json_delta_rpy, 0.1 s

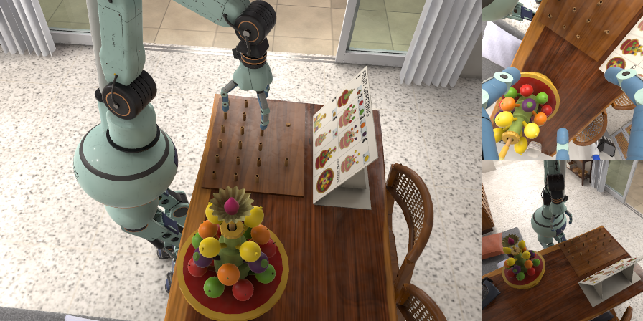R 267 -237 1205, -2 0 -100, 93 -38 -1, 115, tips 0 -65 147, 57 32 146, -57 33 146. Base. Camera -29 -1016 1997, 21 60 -77, 95 -32 1

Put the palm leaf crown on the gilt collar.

{"done": true}
